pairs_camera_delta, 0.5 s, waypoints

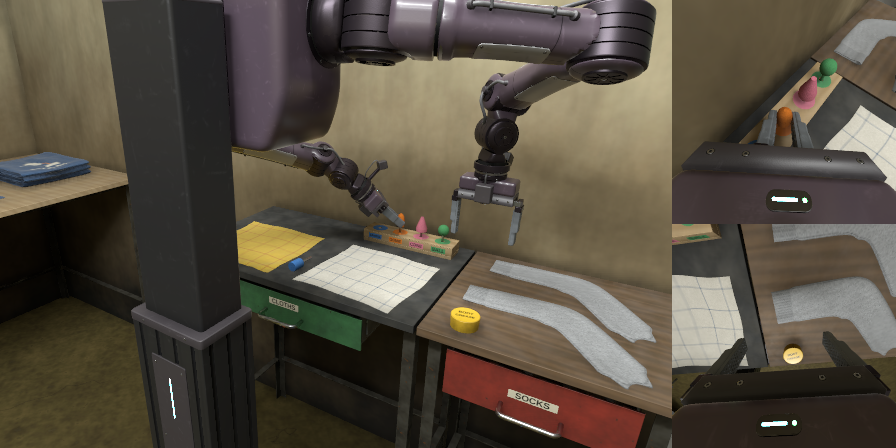R 310 18 997, -2 93 35, 85 20 -49, 110. L 175 -9 1321, 74 60 29, 8 35 -93, 20. Base. Camera 1327, 1 -93 -36

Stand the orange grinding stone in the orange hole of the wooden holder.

R: position x=+0 y=+0 z=+0 rotation rx=+0.0 ry=+0.0 rz=-0.1 | L: position x=-1 y=-1 z=+0 rotation rx=+0.0 ry=+0.0 rz=+0.0 grip=+13
